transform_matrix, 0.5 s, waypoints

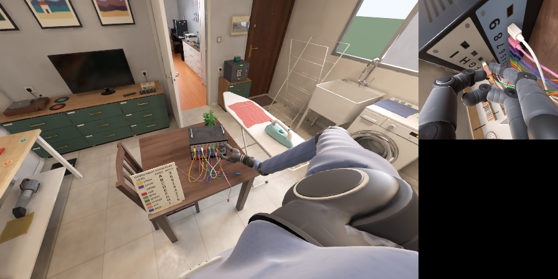R 734 -523 894, 89 46 -8, -33 51 -79, 0, tips 0 -14 168, 15 10 175, -15 -25 119. Base. Camera 124 -55 1738, 61 -39 -69, -54 -84 0
matrix: 0.322 -0.331 0.887 0.734 -0.728 0.513 0.455 -0.523 -0.606 -0.792 -0.075 0.894; gripper: 0.000; thumb: 0.000 -0.014 0.168; index: 0.015 0.010 0.175; middle: -0.015 -0.025 0.119
base: 0.000 0.000 0.000

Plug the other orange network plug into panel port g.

matrix: 0.349 -0.296 0.889 0.741 -0.739 0.497 0.455 -0.528 -0.577 -0.816 -0.045 0.894; thumb: 0.000 -0.006 0.163; index: 0.015 -0.004 0.169; middle: -0.015 -0.025 0.120
base: 0.000 0.000 -0.001
